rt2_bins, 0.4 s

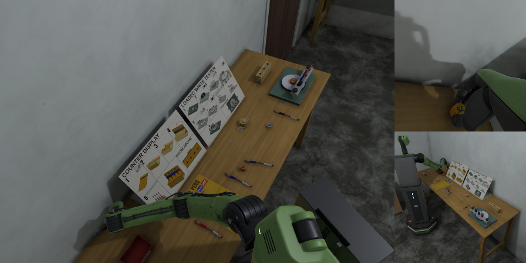R 485 -578 29, 0 0 -100, -7 -100 0, 16, tips 15 30 124, 24 61 126, 7 62 125, -10 40 60. Base. Camera 266 76 1294, -21 -56 -80, -87 48 -11

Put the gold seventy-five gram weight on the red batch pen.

0 129 168 173 128 128 136 252 129 131 127 127 127 128 128 128 128 128 129 126 128 128 128
